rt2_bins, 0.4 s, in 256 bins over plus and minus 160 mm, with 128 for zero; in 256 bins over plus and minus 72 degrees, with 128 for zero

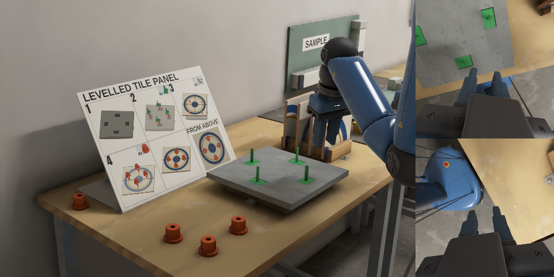R 280 -207 108, 8 22 -97, 94 -34 0, 28. L 377 27 148, 16 -14 -98, -41 -91 6, 28. Base. Camera -206 1079 579, 64 -69 -34, -74 -68 0

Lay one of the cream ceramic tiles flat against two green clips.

0 128 128 128 128 128 128 178 162 50 146 129 125 80 180 128 128 128
